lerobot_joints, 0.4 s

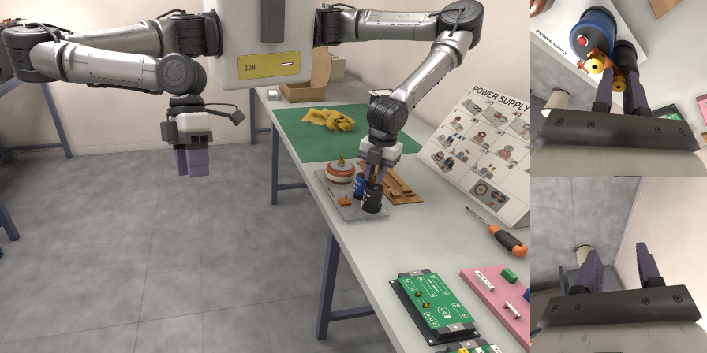R joints 94 68 -97 124 -113 78 -43, 485 -329 1109, 40 -8 -91, 90 24 37, 46. L joints 99 34 -127 114 -96 58 -162, 446 159 961, 0 0 -100, 87 49 0, 18. Torso joints 502. Base. Camera 1048 -411 1429, -79 33 -52, 38 92 0
{"right_j1.pos": 94.3, "right_j2.pos": 67.6, "right_j3.pos": -97.4, "right_j4.pos": 124.4, "right_j5.pos": -113.4, "right_j6.pos": 77.9, "right_j7.pos": -43.1, "right_grip.pos": 49, "left_j1.pos": 98.6, "left_j2.pos": 33.9, "left_j3.pos": -126.9, "left_j4.pos": 113.5, "left_j5.pos": -96.5, "left_j6.pos": 57.8, "left_j7.pos": -161.7, "left_grip.pos": 19, "t1.pos": 502.4, "forward.pos": 0.0, "left.pos": 0.0, "turn_left.pos": 0.0}

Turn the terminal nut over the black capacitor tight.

{"right_j1.pos": 94.3, "right_j2.pos": 67.6, "right_j3.pos": -97.4, "right_j4.pos": 124.4, "right_j5.pos": -113.3, "right_j6.pos": 78.0, "right_j7.pos": -43.2, "right_grip.pos": 49, "left_j1.pos": 98.6, "left_j2.pos": 33.9, "left_j3.pos": -127.0, "left_j4.pos": 113.6, "left_j5.pos": -96.5, "left_j6.pos": 57.7, "left_j7.pos": -162.4, "left_grip.pos": 35, "t1.pos": 502.2, "forward.pos": -0.1, "left.pos": 0.0, "turn_left.pos": 0.0}
